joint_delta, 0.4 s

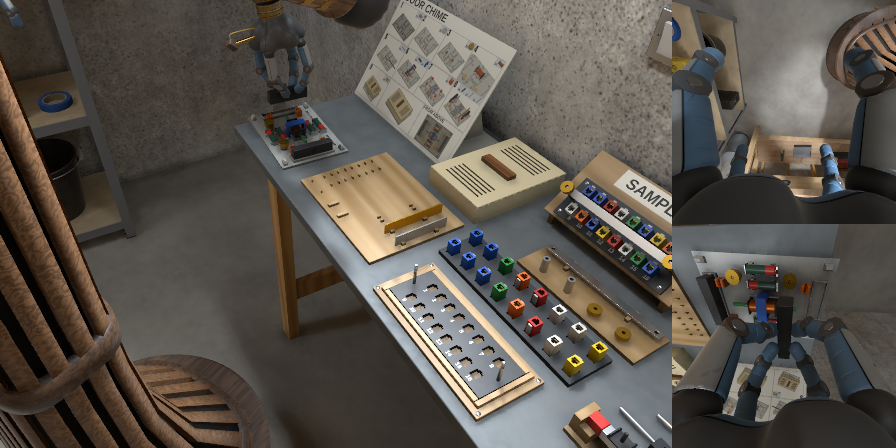R joints 10 65 -92 78 59 -91 52, 684 49 109, 6 -17 -98, 95 30 0, 27, tips 0 -23 178, 24 1 178, 1 23 178, -23 -1 178. L joints 3 75 94 126 -75 -96 -15, 293 655 277, 0 0 -100, 39 -92 0, 195, tips 0 110 179, 110 0 179, 0 -110 179, -110 0 179. Torso joints 533. Base. Camera -300 -779 788, 61 43 -66, 57 -82 0

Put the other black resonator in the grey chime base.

R407482516350492565469485t501509496i487491493m492488493r510508495 L499500500502499499499500
